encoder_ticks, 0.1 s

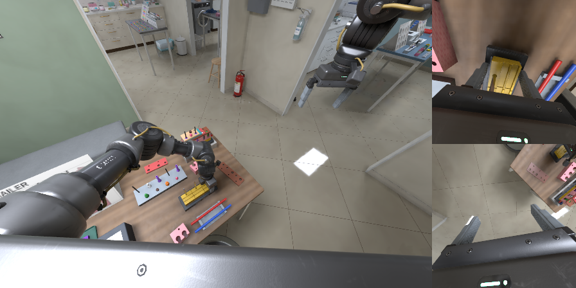R joints 126 34 -121 87 -84 30 136, 560 -337 1315, 0 0 -100, 0 100 0, 110. L joints 68 3 -119 75 -56 -14 -68, 448 61 841, 0 1 -100, -79 -61 0, 68. Torso joints 930. Base. Camera 126 3 1619, 62 3 -78, 4 -100 0
3486,2434,676,3033,1095,2388,3598,110,2820,2077,693,2902,1410,1889,1269,68,930,0,0,2048

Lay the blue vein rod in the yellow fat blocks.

3486,2434,676,3034,1095,2388,3598,110,2825,2080,695,2912,1406,1888,1273,68,930,0,0,2048
